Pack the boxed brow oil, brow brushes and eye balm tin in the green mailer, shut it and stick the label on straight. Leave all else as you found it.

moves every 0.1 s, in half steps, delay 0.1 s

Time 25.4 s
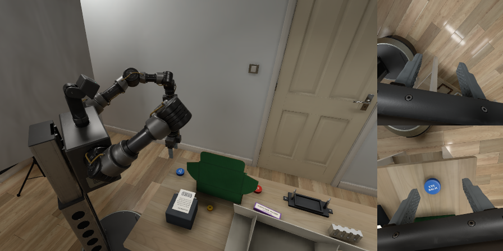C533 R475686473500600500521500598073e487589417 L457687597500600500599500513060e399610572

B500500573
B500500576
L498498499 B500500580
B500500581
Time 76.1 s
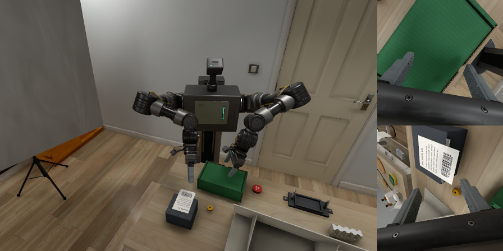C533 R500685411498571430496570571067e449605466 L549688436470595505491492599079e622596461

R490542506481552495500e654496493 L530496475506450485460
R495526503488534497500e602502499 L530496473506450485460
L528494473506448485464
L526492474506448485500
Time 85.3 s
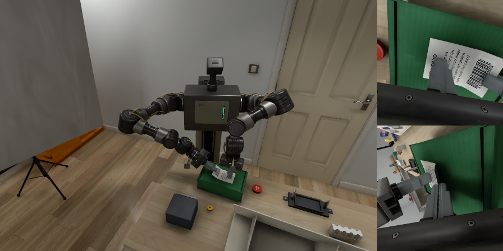C533 R534693437578553466452585521000e421634469 L551697430500600500408500540000e603602455

R499498502 L501514502
R488490507
R467480516
R441462525e444472545
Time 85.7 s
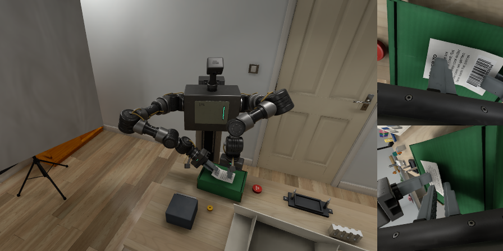C533 R534693438577553466451585522013e421633469 L550697430500600500409500541000e602602455

R428450528501498498537e433462560 L506512500
R426450529 L506502500
R423452531500500500500 L499492502
R421452532 L472490513
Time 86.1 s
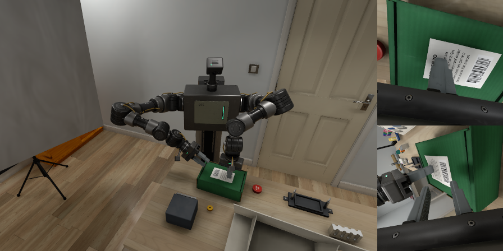C533 R520684444578553466452585521041e408627481 L551697431500600500409500541000e603602455

R424454533 L446494524
R450470523 L455506521
L481512509
L501516498
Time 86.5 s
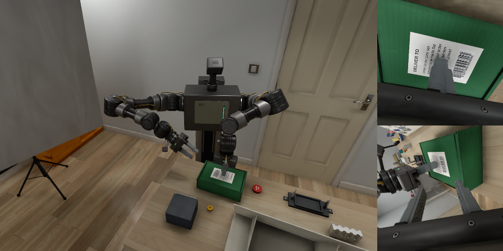C533 R506675450578552466452585521050e395624497 L543696434501600500409501541000e596602455

L505514495
hold
L505512495
L505502495e499494504
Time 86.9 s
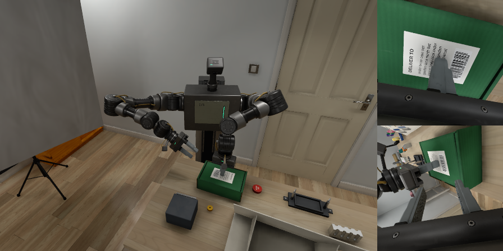C533 R506675451578553466452585521050e395624497 L542697435500600500409500541000e596602455

R501500496 L501490498
L470490512
L441496527
L450506523
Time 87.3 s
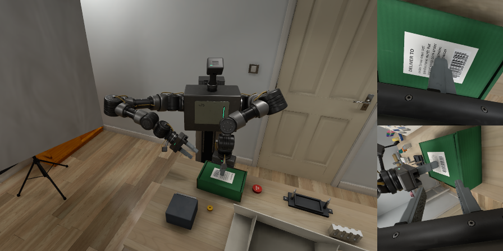C533 R506675450578553466452585521050e395624497 L539696436500600501409500540000e591601456

L479512509
L501514498
L507514498
hold
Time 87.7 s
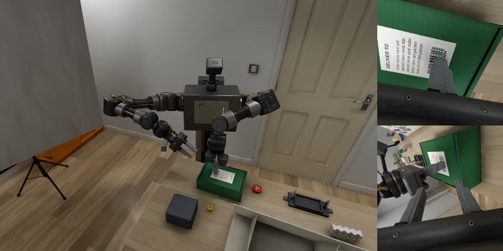C533 R506675450578553466452585521050e395624497 L533697438500600500409500540000e588602456

hold
hold
hold
hold
hold
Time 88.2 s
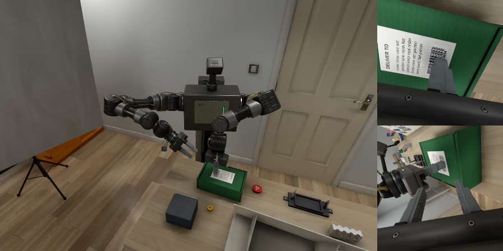C533 R506675451578553466452585521050e395624497 L533697438500600500409500541000e589602455

R501500496
R502500494
hold
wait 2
L511480497502500499540
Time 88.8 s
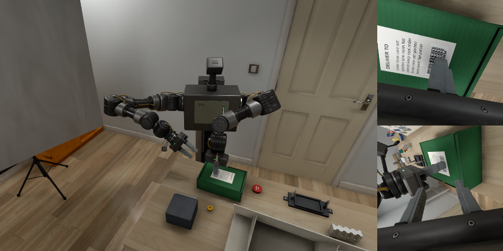C533 R506675450578553466452585521050e395624497 L533697438500600500409500541000e589602455

L524450496502500499540
L552434494500500500540
L582442496500500500536e574454525
L602450493
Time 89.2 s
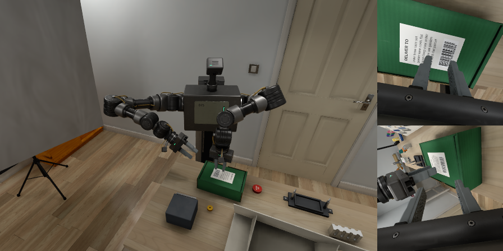C533 R506675450578553466452585521050e395624497 L543686437500600500409500541043e599595459

L607456490
L607458488
L596462489
L562474494
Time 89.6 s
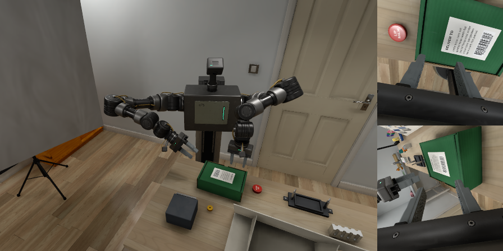C533 R506675450578553466452585521050e395624497 L563679435500600501409499541050e613590463

hold
L502500501
hold
hold
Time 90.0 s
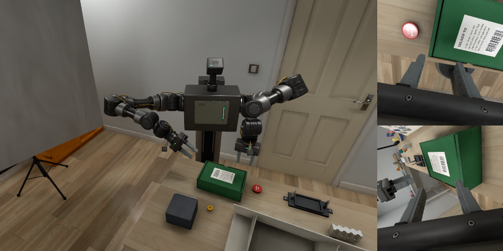C533 R506675450578553466452585521050e395624497 L568676434500600501409500541050e620589466

hold
hold
L502500501
hold
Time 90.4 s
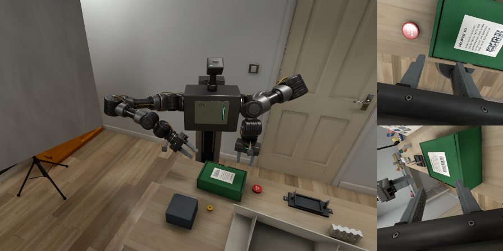C533 R506675450578553466452585521050e395624497 L568676434500600501409500541050e620589466

hold
hold
hold
hold
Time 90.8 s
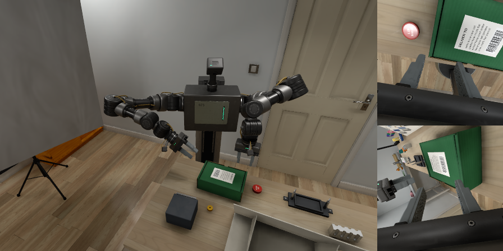C533 R506675450578553466452585521050e395624497 L568676434500600501409500541050e620589466

hold
hold
hold
hold
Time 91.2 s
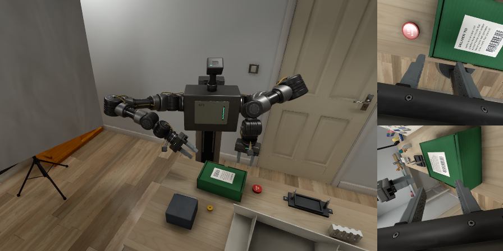C533 R506675450578553466452585521050e395624497 L568676434500600501409500541050e620589466

done
